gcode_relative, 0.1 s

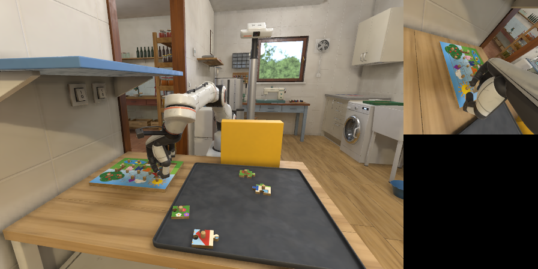R 687 -197 50, -3 -3 -100, -71 -71 4, 9, tips 24 45 155, 25 89 156, 9 61 101, -14 57 88, -31 56 80. Base. Camera 1303 81 377, -95 -18 -26, -19 98 -1

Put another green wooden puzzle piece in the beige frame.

G91 G1 X12.0 Y9.8 Z1.4 A0.0 B0.0 C5.8 S8.9
M100 (middle) 0.2 -1.1 0.5
M100 (ring) 0.0 0.0 0.9
M100 (little) 1.2 -0.6 0.3
